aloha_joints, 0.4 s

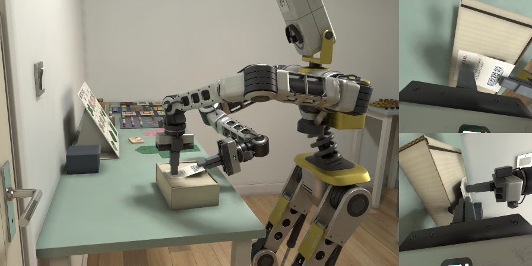R joints 65 9 -110 113 -13 -106 16, 431 23 91, 97 3 -26, 26 1 97, 2. L joints 100 6 -118 66 111 -70 -34, 520 25 82, 0 0 -100, -100 -3 0, 0. Torso joints 404. Base. Camera 761 1150 497, -27 -93 -25, -96 27 3
[1.745, 0.106, -2.054, 1.156, 1.934, -1.228, -0.595, 0.00, 1.143, 0.162, -1.921, 1.976, -0.232, -1.842, 0.273, 0.02, 0.404, 0.000, 0.000, 0.000]

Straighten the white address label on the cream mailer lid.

[1.734, 0.101, -2.056, 1.142, 1.934, -1.228, -0.603, 0.00, 1.134, 0.151, -1.923, 2.035, -0.243, -1.914, 0.255, 0.13, 0.403, 0.000, 0.000, 0.000]
